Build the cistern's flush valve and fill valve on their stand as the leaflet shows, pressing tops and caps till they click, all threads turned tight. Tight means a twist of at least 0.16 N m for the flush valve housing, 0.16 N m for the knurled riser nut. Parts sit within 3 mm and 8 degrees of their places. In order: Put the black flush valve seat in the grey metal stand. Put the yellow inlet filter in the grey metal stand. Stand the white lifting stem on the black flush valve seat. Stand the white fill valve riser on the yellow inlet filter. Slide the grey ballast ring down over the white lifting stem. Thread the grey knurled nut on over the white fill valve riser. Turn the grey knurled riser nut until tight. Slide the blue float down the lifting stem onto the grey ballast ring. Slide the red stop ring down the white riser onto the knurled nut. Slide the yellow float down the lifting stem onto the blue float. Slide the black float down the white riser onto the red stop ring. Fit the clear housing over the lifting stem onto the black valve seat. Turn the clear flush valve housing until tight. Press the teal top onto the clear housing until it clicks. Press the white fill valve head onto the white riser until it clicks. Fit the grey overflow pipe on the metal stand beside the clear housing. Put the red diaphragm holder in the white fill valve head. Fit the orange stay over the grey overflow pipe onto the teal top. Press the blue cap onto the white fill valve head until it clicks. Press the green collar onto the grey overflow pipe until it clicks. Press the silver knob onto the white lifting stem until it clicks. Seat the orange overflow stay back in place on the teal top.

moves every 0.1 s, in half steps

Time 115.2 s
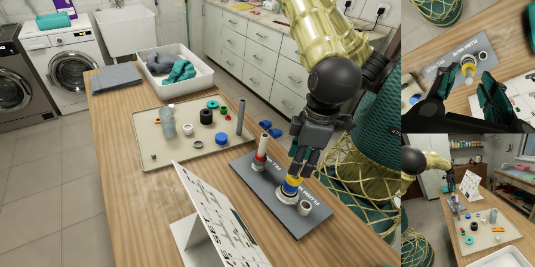C542 R561607342500600499469499405057e569521457

R476412544e516486554
R462428566e510496570
R452450579e503508580
R448470588e498518582
R445484591e499524584
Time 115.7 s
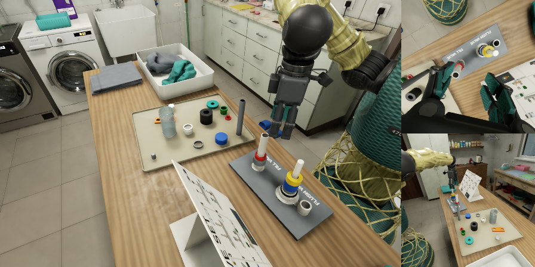C542 R549592362500600499469499405067e571521477

R444496594e498528582
R442504595e497534580
R444512594e496538579
R444518594e497542576
R446524593e499544571
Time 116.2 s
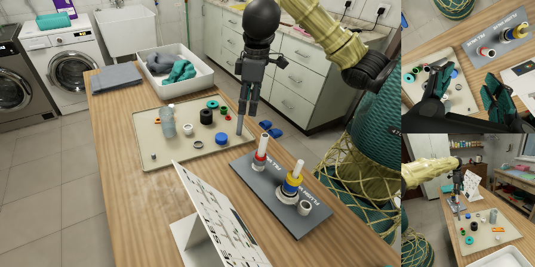C542 R533595388500600499469499405067e570531500

R445528591e500548568
R446532588e499550566
R446536588e500552564
R448542588e503554560
R449546587e503556556
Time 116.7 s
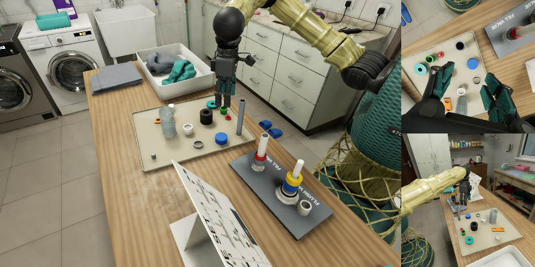C542 R519605412500600499470499405067e571546519

R450552584e502558552
R451558580e503558549
R455566575e503560545
R459570569503502501500e502556539
R469568552e500548529
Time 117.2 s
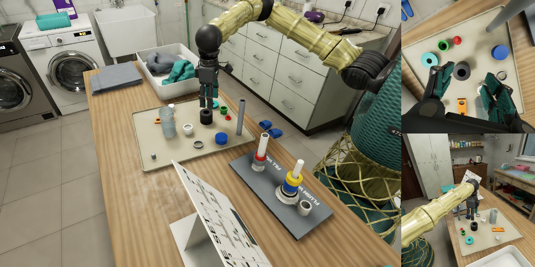C542 R506622433501600499469499405067e572563533

R480562533e498538519
R490550516
R496536506
R501518502
hold
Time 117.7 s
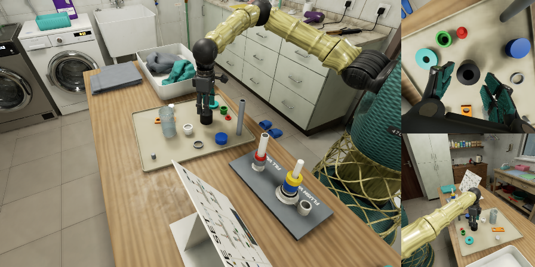C542 R504632436500600500469500405067e571569535

hold
hold
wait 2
R501512497
R501524497
R500528500
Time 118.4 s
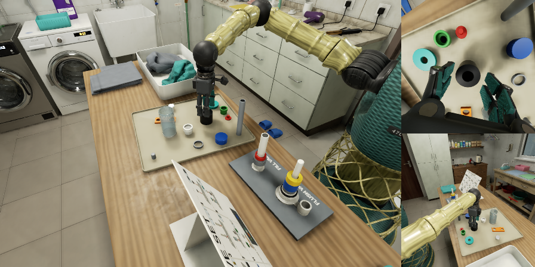C542 R504635436500600500469500405067e571569535

R500526500
R502522499
R502516499
hold
R502500499
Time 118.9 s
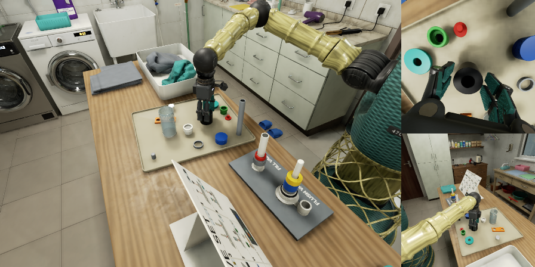C542 R504640436500600500469500405067e570570535

R502498499500500500460
R502498499500500500460
R500498500500500500460
R499500498500500500490
R501500497500500500490
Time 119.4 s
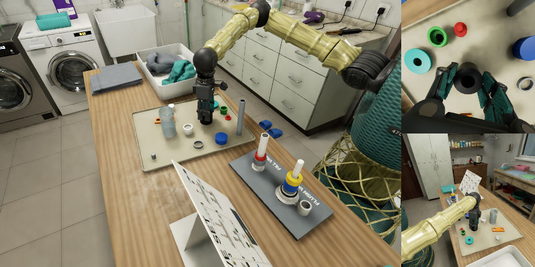C542 R504640436500600500469500405053e570570535

R502500499500500500490
hold
hold
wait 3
R501480497
R504458494e501494497
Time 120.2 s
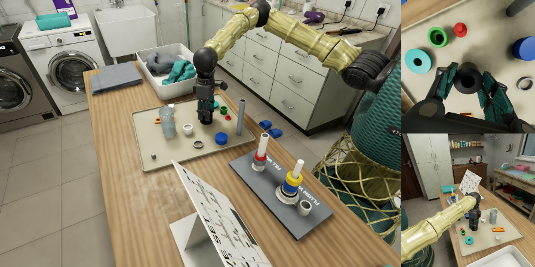C542 R504639436500600500469500405053e570570535

R512438479
R521430464
R529426447500502500500
R536430435500504500500
R540434429500504500500e495444456
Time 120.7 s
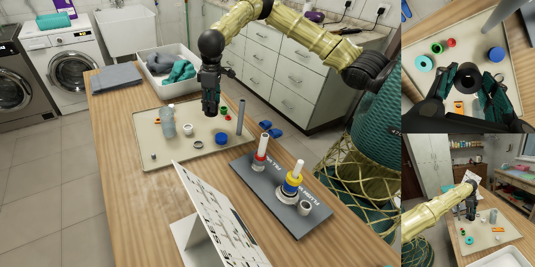C542 R510620425500600500467500406053e570558529

R542438428500504500500e495448454
R541444426500504500500e496446452
R541446422499504498500e498444446
R544450418497506499500e499448444
R545454420e500450443
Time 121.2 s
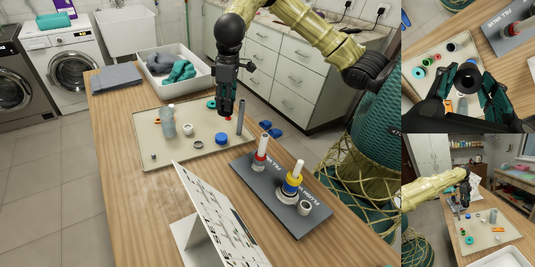C542 R521605404500600500463500407053e570543514

R545458420500504500500e500450441
R546460418500506500500e500452436
R545464416e503454435
R546470418497504499500e503458435
R542482428497504499500e502466442
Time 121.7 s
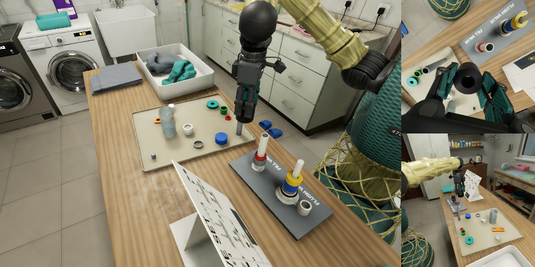C542 R534594382500600500459500409053e570529496

R533494441500504500500e500478452
R520508462e497490469
R512516477
R507512490
hold
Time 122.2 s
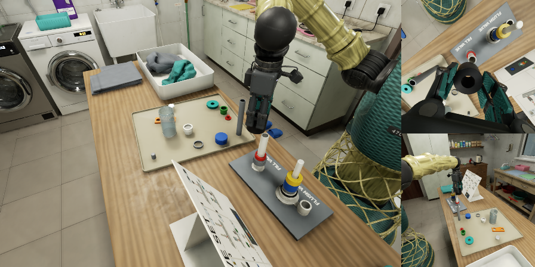C542 R539596372500600500457500410053e570526487

hold
hold
R523504487
R542508476
R537508479
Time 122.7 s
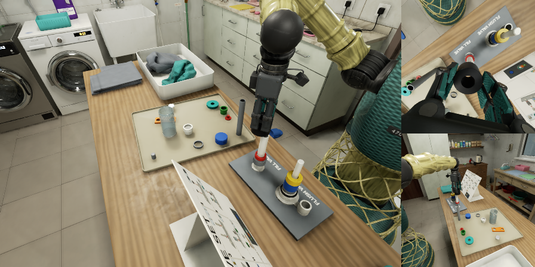C542 R544597370500600500457500410053e571524485

R519508489
R505512498
R500514500e493512503
R500518500
R502524499
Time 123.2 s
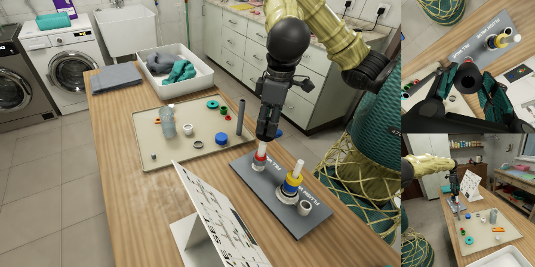C542 R546600369500600500457500410053e570525484

R502534499
R500544500
R500554500e484518499
R500556500e481522498
R499546498
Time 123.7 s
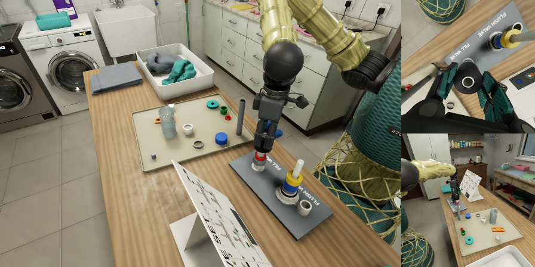C542 R546614369500600500457500410053e567529483

R502534499
R504524498
R500516500
R500512500
R500508500
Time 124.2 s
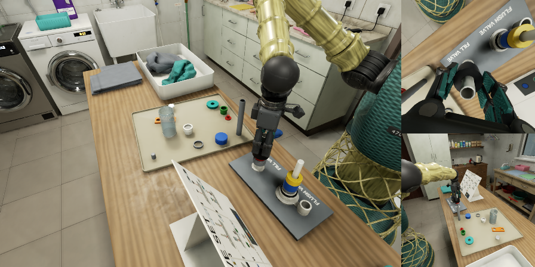C542 R546621368500600500457500410053e565530482

hold
R500502500
hold
hold
R500502500500500500513
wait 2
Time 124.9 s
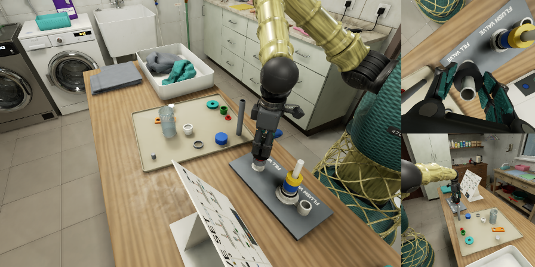C542 R546621369500600500457500410065e565530482

R502500499
R502488499
R502468499e505494506
R492454506500496500500e505496515
R476448515500488500500e504502524
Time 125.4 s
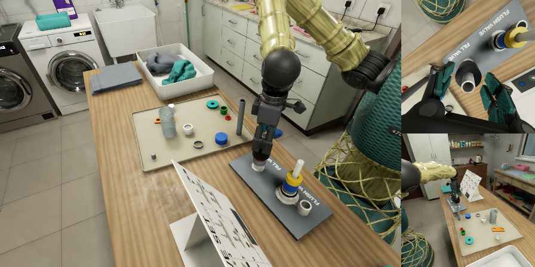C542 R545615369500600500458500409067e566529484

R453456528500476500504e499516531
R429474543500464500500e490532540
R416490551500458500500e486540542
R413498555500456500500e484542538
R414498552501456502500e484540533
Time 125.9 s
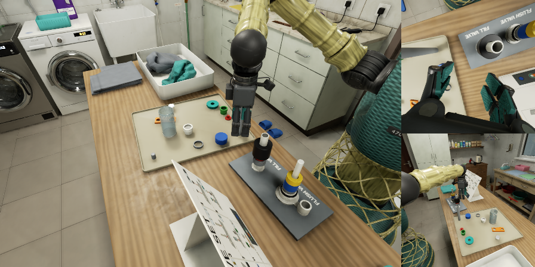C542 R526609381501600499491499400071e563538494

R414498552501456502500e486538528
R412500553503456501500e488536523
R412502553501456502500e489534518
R414504552501454502500e488532517
R415506554501454502500e487530510
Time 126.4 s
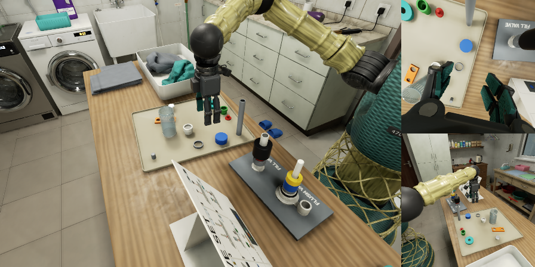C542 R502609396501600499534499406071e560548501

R412506553501456502500e488528508
R414506552501456502500e487526501
R413508550501456502500e488524497
R413510550501456502500e486524493
R420512547501460502500e488520492
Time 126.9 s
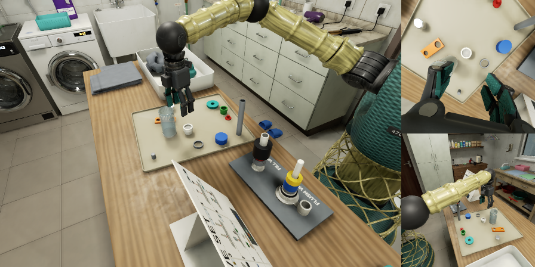C542 R480611409501600499567499425071e556556501

R437512540502466504500e488518492
R453512528502474504500
R466514518501482502500
R481512511501490502500
hold
